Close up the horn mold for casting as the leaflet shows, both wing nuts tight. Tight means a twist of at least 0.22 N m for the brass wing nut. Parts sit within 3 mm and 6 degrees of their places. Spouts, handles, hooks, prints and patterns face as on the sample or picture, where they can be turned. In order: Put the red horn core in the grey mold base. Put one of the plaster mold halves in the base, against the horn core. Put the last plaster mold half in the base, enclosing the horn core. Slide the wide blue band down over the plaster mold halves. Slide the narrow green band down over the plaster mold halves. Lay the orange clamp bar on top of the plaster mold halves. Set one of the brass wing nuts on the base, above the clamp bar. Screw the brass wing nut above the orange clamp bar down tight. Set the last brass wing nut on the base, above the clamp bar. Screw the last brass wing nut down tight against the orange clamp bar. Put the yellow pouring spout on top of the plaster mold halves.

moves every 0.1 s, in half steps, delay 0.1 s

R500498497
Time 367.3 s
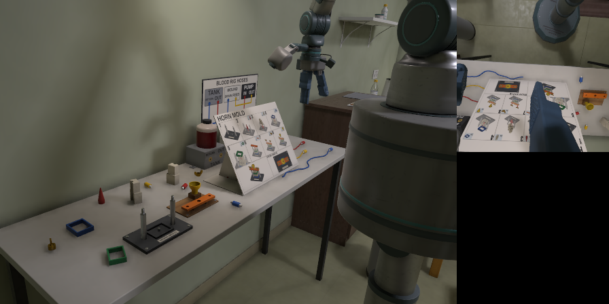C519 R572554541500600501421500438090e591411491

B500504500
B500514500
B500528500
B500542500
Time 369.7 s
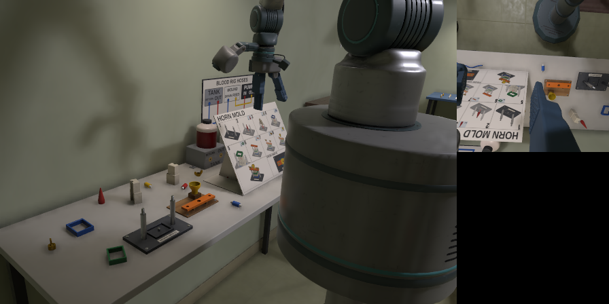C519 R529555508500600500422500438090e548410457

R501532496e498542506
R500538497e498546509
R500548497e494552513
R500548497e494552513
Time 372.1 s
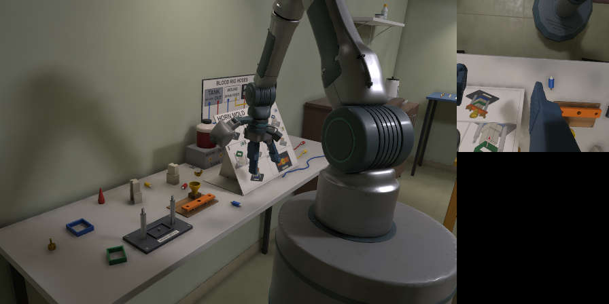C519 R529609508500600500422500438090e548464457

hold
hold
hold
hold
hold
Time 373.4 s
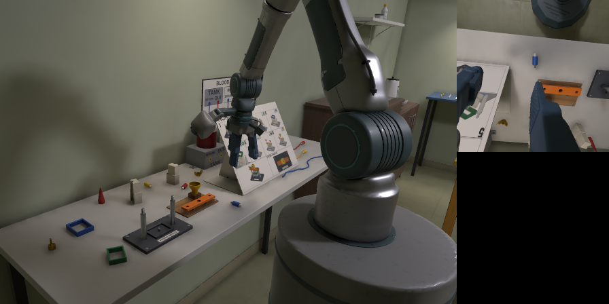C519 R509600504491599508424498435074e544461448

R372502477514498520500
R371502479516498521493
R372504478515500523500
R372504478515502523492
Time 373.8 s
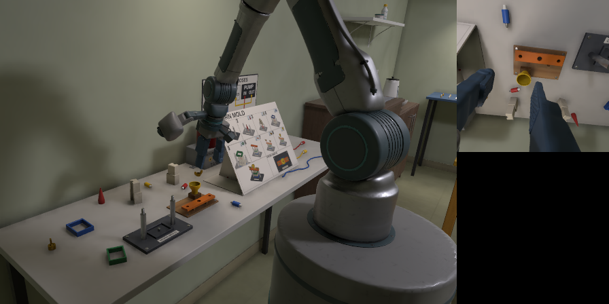C519 R481601500477596518426495433060e534462444

R370502479515504523500
R369500478514506521493
R371500478513506520500
R367498479512506521493
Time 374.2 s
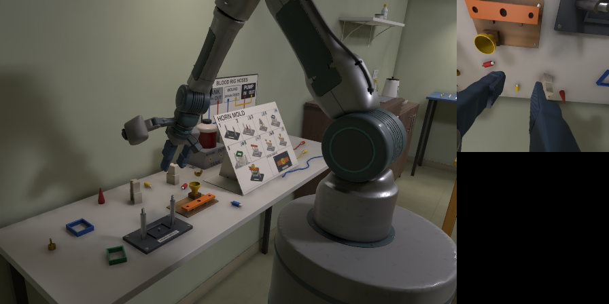C519 R454602496463589528425490435045e522467441

R366498478510506521500
R364498477511504521493
R369506480510504519500
R379516485507504517500
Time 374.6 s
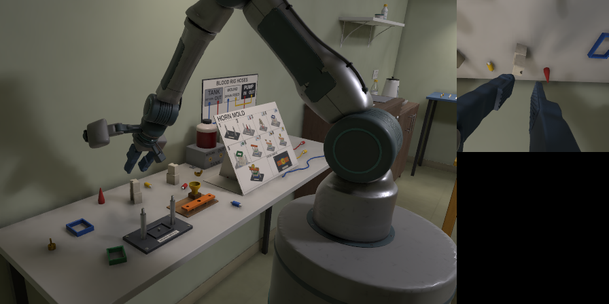C519 R427603492453580536424484437031e509474437

R404528493506504511500
R431536500505504509500
R458532503502504505500
R482522504
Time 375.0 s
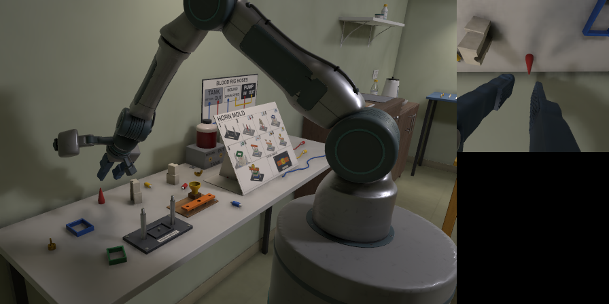C519 R409610491448576540424480439031e497486436

R493510502
hold
hold
hold
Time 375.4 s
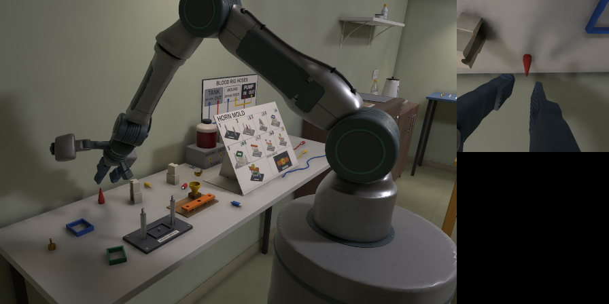C519 R407612491448575540423480439031e495490437

hold
hold
R504498495
hold
hold
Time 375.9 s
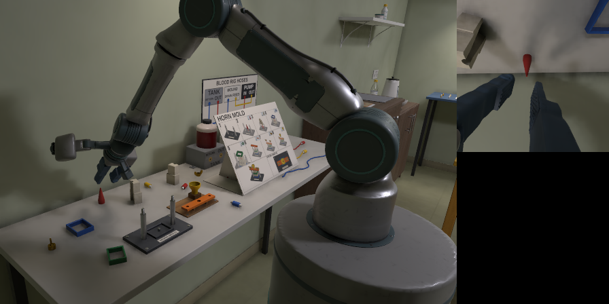C519 R407612491448575540423480439031e495489437

hold
R498506499
R496514501
R491526501
R488534504
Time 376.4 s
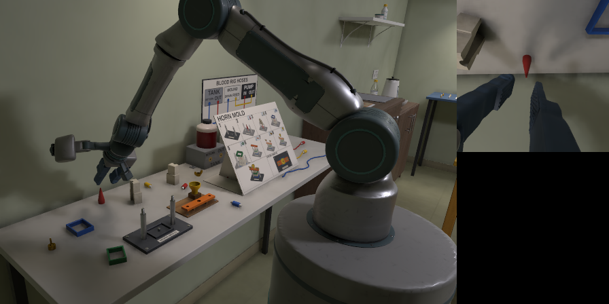C519 R407613491448575540423480439031e494491437

R489542507
R490544509
R492542510
R494538511
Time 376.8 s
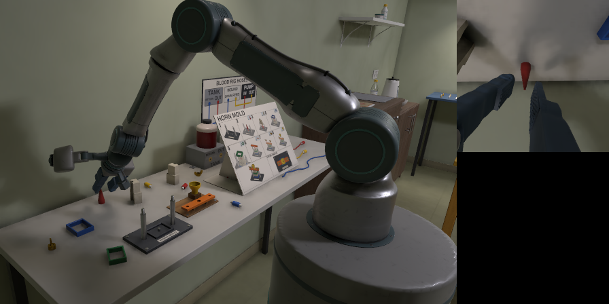C519 R404622493448575540423480439031e490498439

R497528508
R500516506
R501506503
hold
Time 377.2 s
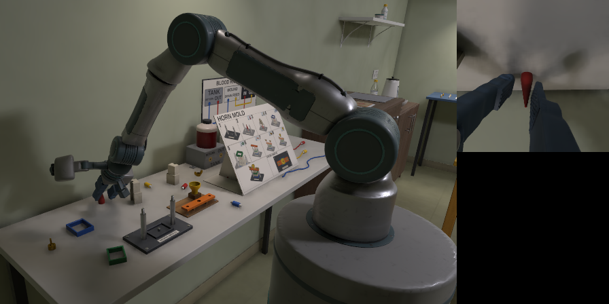C519 R403629495448575540423480439031e488504441

hold
R503498499500500500476
hold
hold
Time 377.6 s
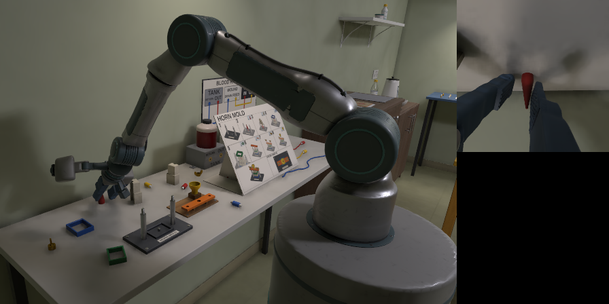C519 R403629496448575540423480439030e488505442

hold
hold
hold
R501488496502500501496
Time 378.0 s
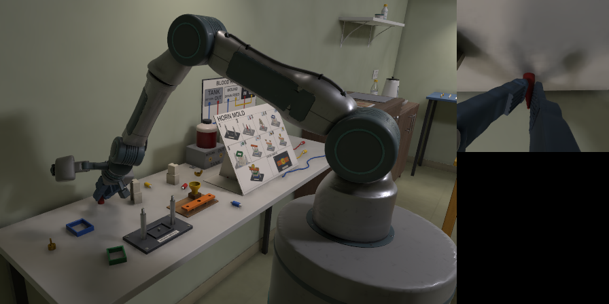C519 R403629496448575540423480439010e488504442

R503476497
R509458491499500502500
R523446482
R550444463500504500500
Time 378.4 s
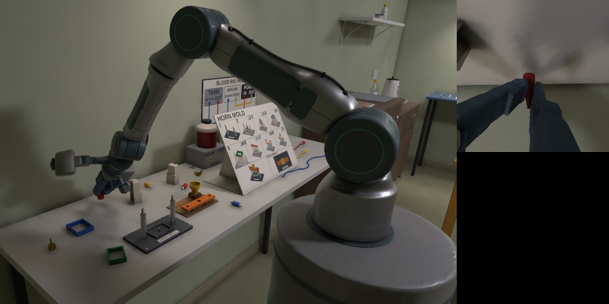C519 R404623495447575540424479439010e489501441

R574450445501506498500
R588464430501506498500
R595476425499504498500
R598484424499504498500
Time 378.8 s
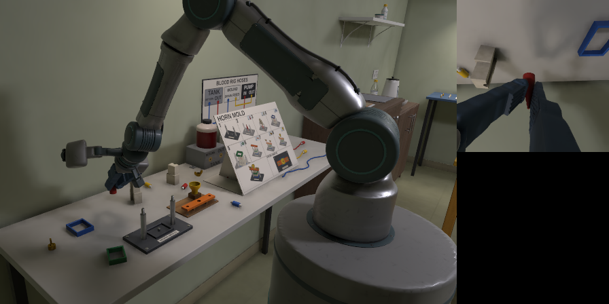C519 R420614483449575542422479442010e497485434

R598486423499504498500
R598486423500504500500
R597490424
R595500425498500500500
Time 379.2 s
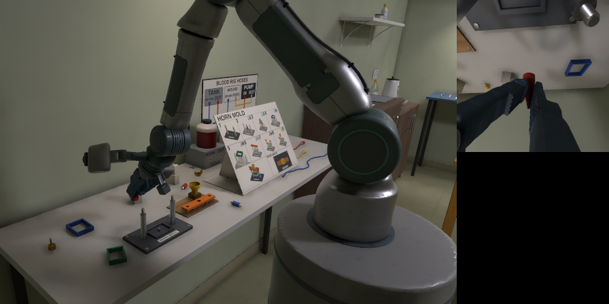C519 R441610467449575543420479443010e504474426

R587514431499498498500
R562532449501498496500
R537546468503498497500
R517544484
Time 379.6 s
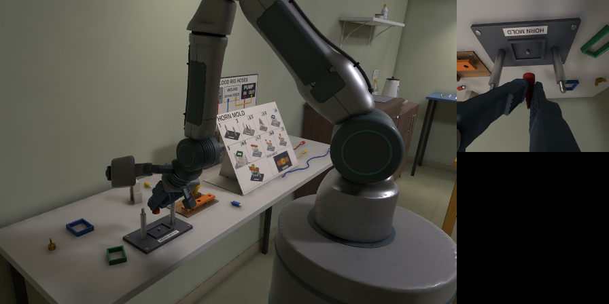C519 R456615454450575542421479443010e505471421

R504530493
hold
R501502498
hold
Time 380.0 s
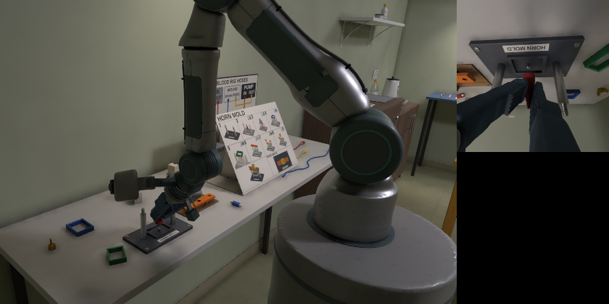C519 R458620453450575543421480442010e499477422

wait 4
R497500497
hold
R499498496
R501498496
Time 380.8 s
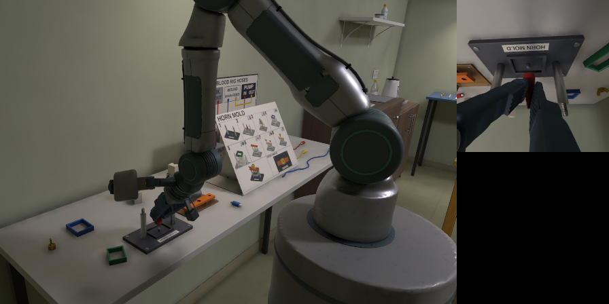C519 R457620453450575542421480442010e499477422

hold
R501502498
R501506498
R499508498
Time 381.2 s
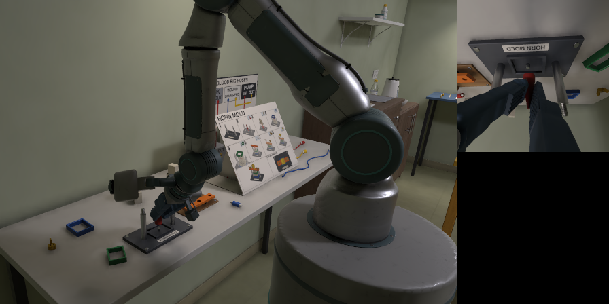C519 R458621453450576542421480442010e499477422

R499508498
R501510498
R501510498
R501508498
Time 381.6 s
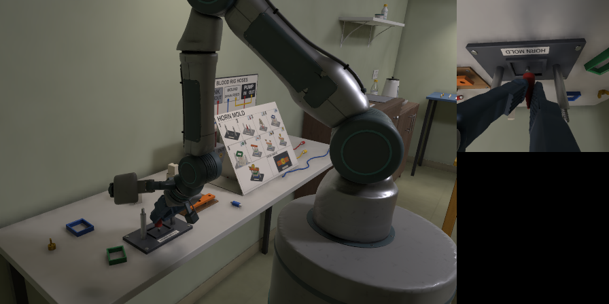C519 R457622453450576542421480442010e497479422

R501508498
R501510498
R499510498
R499510498
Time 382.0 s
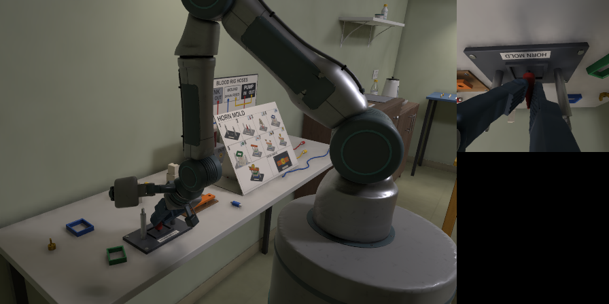C519 R457625454450576542421480442010e495482423

R501498498
hold
hold
hold
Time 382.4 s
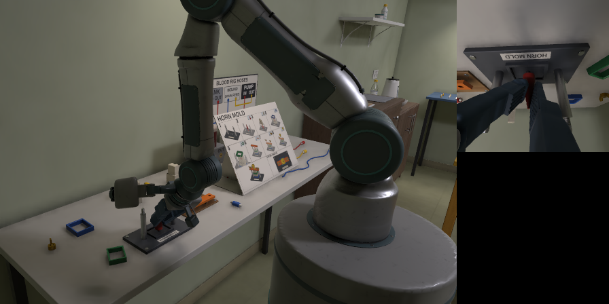C519 R457625454450576542421480442010e495482423

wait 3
R500498500
R500500500
R500504500
R501508498
R499508498
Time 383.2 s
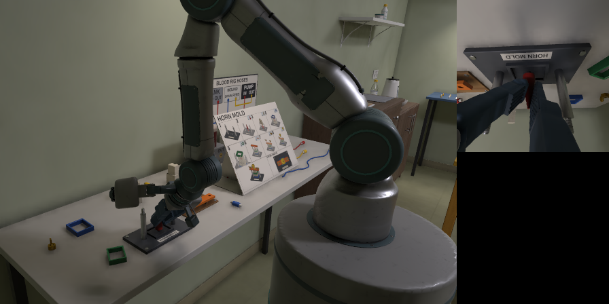C519 R458626454450576542421480442010e495482424

R499508498
R501510498
R501508498
R501498498500500500500
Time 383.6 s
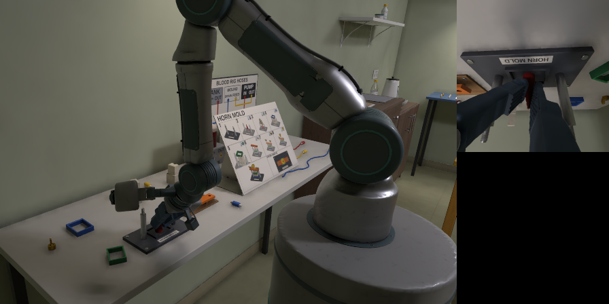C519 R457627454450575543421480442010e494484424

hold
hold
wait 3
R499500496500500500510
R497500495
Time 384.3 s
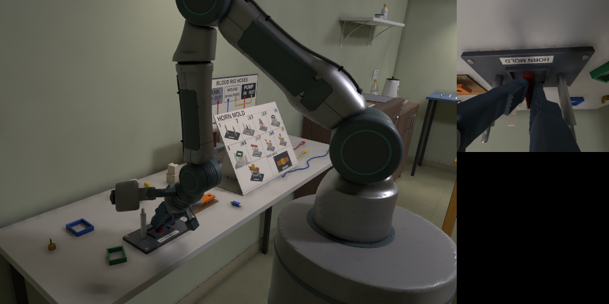C519 R458627454450575543421480442010e494484424

R497498495
R497498495
R497496495
hold
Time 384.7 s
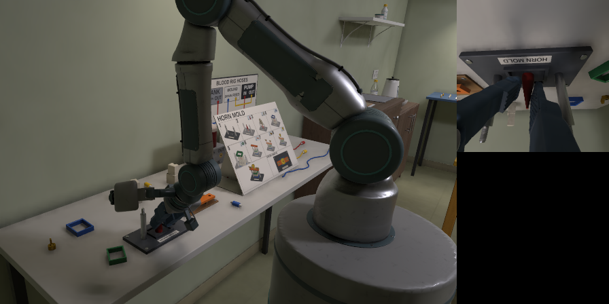C519 R457627454450575543421480442020e494484424

hold
R501500498
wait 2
R501488496
R502474492
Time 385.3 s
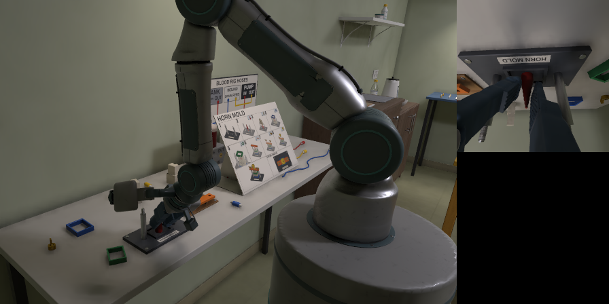C519 R457627454450575543421480442020e494484423

R504450487
R503430488501498498503
R497420512499488487500
R488426538499478475505
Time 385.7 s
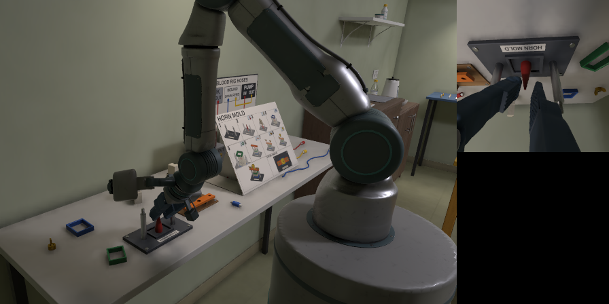C519 R457617452450575542421480442022e501474420

R481450559498466467500
R477474567497456464503
R475488562496452469500
R480492549496456476500
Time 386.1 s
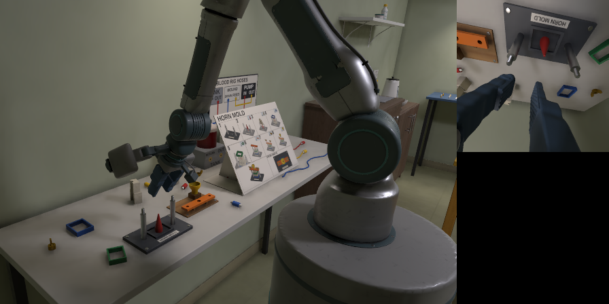C519 R454606464459586531435496425030e516464425

R491496534498466484500
R493496520498476492500
R494498514497480495500
R494498516497480497505
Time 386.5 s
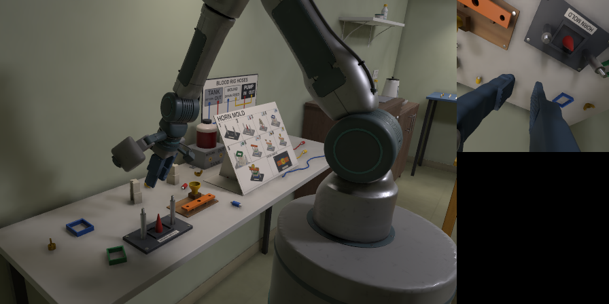C519 R451605472465592519457502410030e518466432

R490498524496472495500
R485496534496460495509
R482496548495444497500
R476496557493432504505
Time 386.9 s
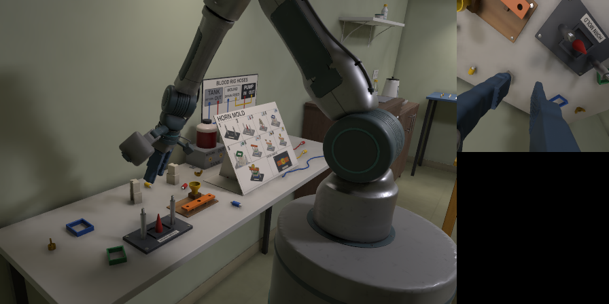C519 R449605477465593510473500404036e518468438

R472498566493424511500
R468502570494422518500
R467512562497430520500
R472524548498446520500
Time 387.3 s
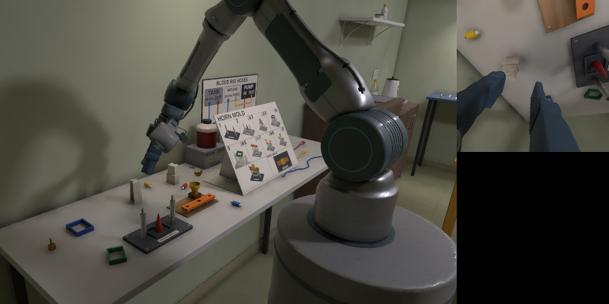C519 R443604493461591483532496405044e516480454

R479526524500468515500
R489524508501486507500
R495512497
hold
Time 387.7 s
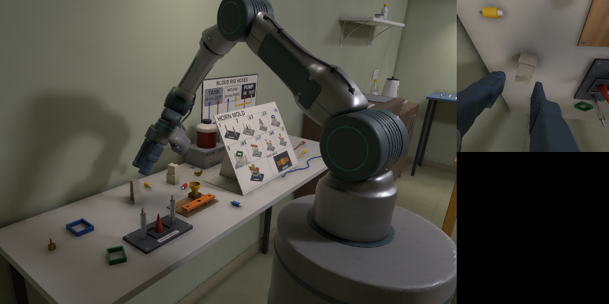C519 R439610500459586471557499418044e513492463

hold
R499498497
hold
R499502497
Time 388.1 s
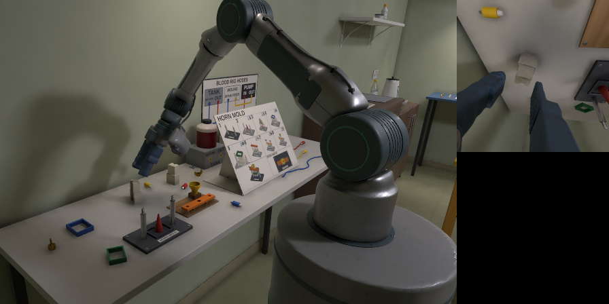C519 R438611500459586471557500418044e513492464

R501508496
R497518493
R493530493
R490540493
